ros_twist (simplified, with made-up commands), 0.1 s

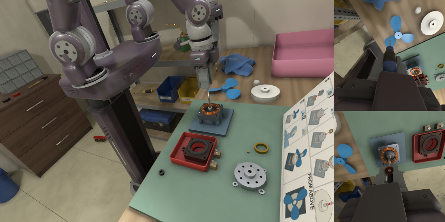R 395 -20 189, 1 0 -100, -2 -100 0, 21. L 352 243 256, 0 0 -100, 77 -63 0, 29. Base. Camera 584 -545 497, -49 66 -57, 87 43 -24

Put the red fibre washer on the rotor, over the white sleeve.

right_twist: {linear: {x: 0.002, y: -0.003, z: -0.024}, angular: {x: 0.00, y: 0.00, z: 0.00}}
right_gripper: {position: 0.000}
left_twist: {linear: {x: 0.005, y: 0.000, z: -0.002}, angular: {x: 0.00, y: 0.00, z: 0.00}}
left_gripper: {position: 0.000}
cmd_vel: {linear: {x: 0.000, y: 0.000}, angular: {z: 0.00}}
